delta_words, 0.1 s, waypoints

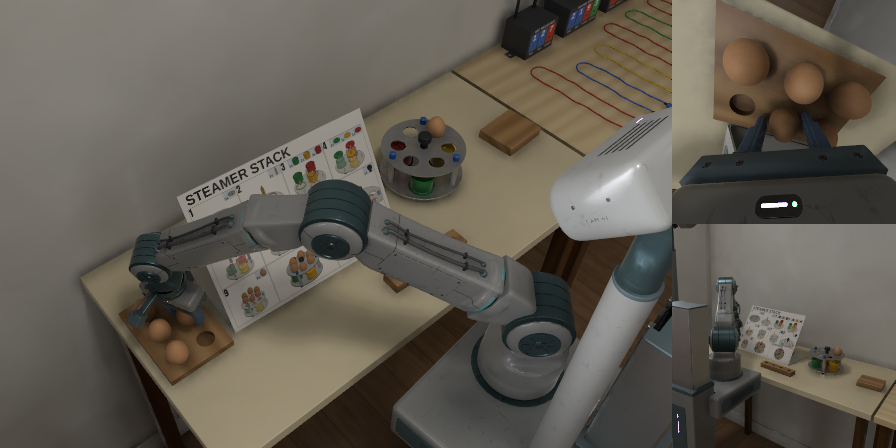R -292 1151 786, 7 98 17, -91 -1 42, 51. Base. Camera 1187, 0 75 66, 100 0 0

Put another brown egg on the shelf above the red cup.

R right 0 ccw 1 close 5 B500500500
